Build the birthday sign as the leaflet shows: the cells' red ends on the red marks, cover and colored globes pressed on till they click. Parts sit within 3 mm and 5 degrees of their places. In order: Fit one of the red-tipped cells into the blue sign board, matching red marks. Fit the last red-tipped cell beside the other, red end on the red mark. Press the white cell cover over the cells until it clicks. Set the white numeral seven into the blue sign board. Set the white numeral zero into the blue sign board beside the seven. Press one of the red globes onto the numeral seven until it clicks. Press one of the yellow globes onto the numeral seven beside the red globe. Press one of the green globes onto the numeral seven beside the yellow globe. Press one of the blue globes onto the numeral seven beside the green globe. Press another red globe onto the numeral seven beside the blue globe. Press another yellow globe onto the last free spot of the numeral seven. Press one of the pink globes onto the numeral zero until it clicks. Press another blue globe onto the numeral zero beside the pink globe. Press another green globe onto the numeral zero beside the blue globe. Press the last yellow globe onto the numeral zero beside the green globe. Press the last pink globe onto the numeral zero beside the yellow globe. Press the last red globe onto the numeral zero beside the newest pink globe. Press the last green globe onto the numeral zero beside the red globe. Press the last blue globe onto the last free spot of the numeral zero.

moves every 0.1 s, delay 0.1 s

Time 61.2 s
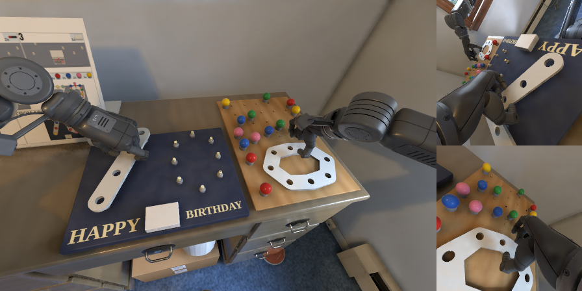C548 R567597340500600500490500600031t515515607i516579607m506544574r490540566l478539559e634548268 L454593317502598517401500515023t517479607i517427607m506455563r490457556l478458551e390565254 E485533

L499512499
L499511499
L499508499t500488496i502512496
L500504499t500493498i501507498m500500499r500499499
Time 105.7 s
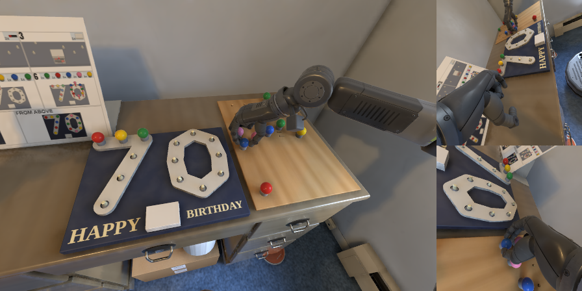C548 R528594338500600500406500535022t515528624i523565625m506565625r490541565l479539559e617546290 L401565278500600500427500431032t516485608i516421609m506456574r490460566l479461559e371550196 E485533

R500498499r500500497
R500492500t501516496r500500497l500500498
R499483499t501513497i499494498m500493498r500500497l500500498
R494470498t501510498i499495499m500494499r500500497l500500498e495486503
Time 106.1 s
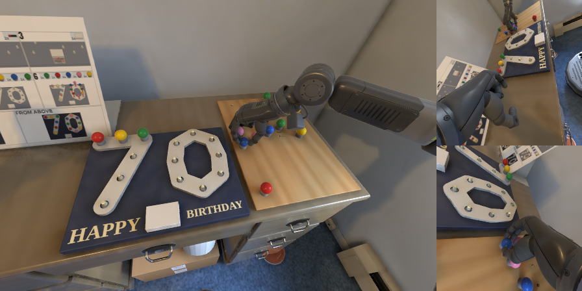C549 R528592338500600500406500535020t515530624i524565625m506565625r490540561l479540556e617546290 L401565278500600500427500431032t516485608i516421609m506456574r490460566l479461559e371550196 E485533

R485463496m500494498l500501498
R468468492r500501497l500501498
R451479488l500501498
R442490486e462485526
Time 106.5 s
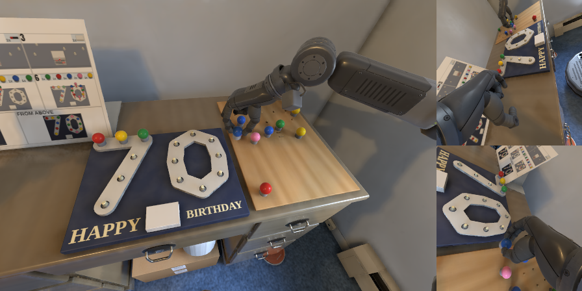C548 R519581337500600500406500535021t515529624i523564625m506564625r490541558l479541553e613540294 L401565279500600500427500431032t516485608i516421609m506456574r490460566l479461559e371550196 E485533

R440496485t500511497r499501499l500501498e458485525
R440499485e455486523
R439498485501500501500
R439499485t500512497r500501499
